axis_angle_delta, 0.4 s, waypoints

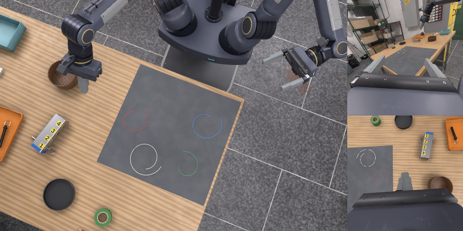R 586 -303 200, 52 1 -86, 1 -100 -1, 0. L 321 282 194, 67 -74 -7, -72 -63 -31, 110. Base. Camera 749 67 1108, -19 -7 -98, -33 94 0

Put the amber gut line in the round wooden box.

right position: -4.4 -15.5 0.0; rotation: -0.03 0.15 -0.99 16.2
left position: 0.0 0.0 0.0; rotation: 0.47 -0.82 0.34 0.1
base: 0.0 0.0 0.0
